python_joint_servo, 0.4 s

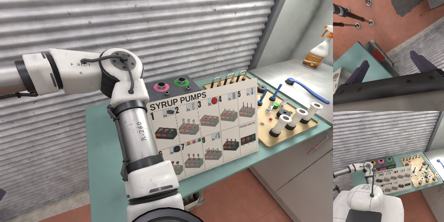R joints -14 110 -71 111 -64 99 -49, 351 402 234, 0 0 -100, 0 100 0, 110. Torso joints 671. Base. Camera 252 2 567, 72 1 -69, 2 -100 0
arm.servo_j([-0.241, 1.921, -1.241, 1.942, -1.122, 1.730, -0.863])
arm.gripper.move(0.110)
torso.move(0.671)
base.move(0.000, 0.000, 0.000)

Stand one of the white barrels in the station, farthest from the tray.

arm.servo_j([-0.240, 1.920, -1.242, 1.941, -1.122, 1.730, -0.863])
base.move(0.019, -0.080, 0.083)
